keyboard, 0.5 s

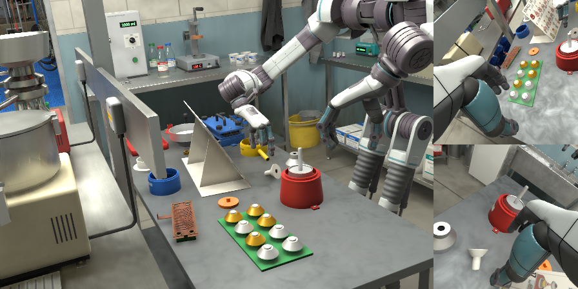R 118 583 1557, 8 100 -1, 50 -4 -87, 65, tips 21 0 153, 21 116 155, 8 55 93. L 290 375 992, 0 100 0, 89 0 -45, 69, tips 21 -13 153, 34 -103 154, 9 -103 154. Base. Camera 716, -3 34 94, 100 9 0

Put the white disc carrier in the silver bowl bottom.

R> f20 w11 e17 l7 x27 thumb 0 16 0 index 0 -17 0
